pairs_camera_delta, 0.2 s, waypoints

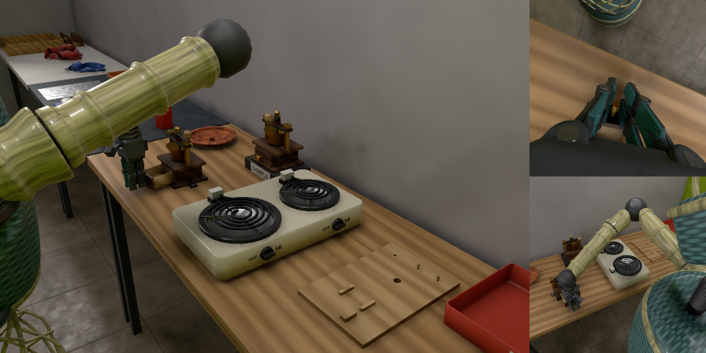R -391 14 1407, 0 89 45, -64 -34 69, 16. Base. Camera 667, -1 -90 -44

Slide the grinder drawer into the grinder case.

position x=+35 y=-18 z=+36 rotation rx=+0.4 ry=+4.6 rz=+1.9 grip=-16 | base forward=+1 left=+0 turn_left=+0.0
